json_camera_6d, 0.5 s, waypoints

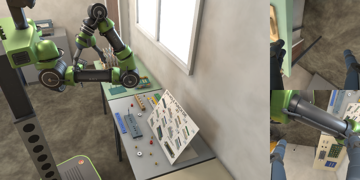R -213 -122 964, 2 82 57, 83 -33 45, 126, tips 0 -75 146, 12 74 147, -12 74 147. L -462 -85 2022, 30 49 82, -75 65 -11, 126, tips 0 75 145, 12 -74 147, -12 -74 147. Base. Camera 1935, -2 -82 -57
{"right": {"position": [-0.213, -0.122, 0.964], "rotation": [-0.558, -0.465, 0.688, 0.830, -0.334, 0.447], "gripper": 0.126, "thumb": [0.000, -0.075, 0.146], "index": [0.012, 0.074, 0.147], "middle": [-0.012, 0.074, 0.147]}, "left": {"position": [-0.462, -0.085, 2.022], "rotation": [0.586, 0.580, -0.566, -0.752, 0.650, -0.113], "gripper": 0.126, "thumb": [0.000, 0.075, 0.145], "index": [0.012, -0.074, 0.147], "middle": [-0.012, -0.074, 0.147]}, "base": [0.000, 0.000, 0.000]}

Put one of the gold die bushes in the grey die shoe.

{"right": {"position": [-0.189, -0.129, 1.013], "rotation": [-0.199, -0.812, 0.549, 0.918, 0.041, 0.393], "gripper": 0.126, "thumb": [0.000, -0.075, 0.146], "index": [0.012, 0.074, 0.147], "middle": [-0.012, 0.074, 0.147]}, "left": {"position": [-0.416, -0.072, 1.922], "rotation": [0.085, 0.715, -0.694, -0.818, 0.447, 0.361], "gripper": 0.126, "thumb": [0.000, 0.075, 0.145], "index": [0.012, -0.074, 0.147], "middle": [-0.012, -0.074, 0.147]}, "base": [0.000, 0.000, 0.000]}
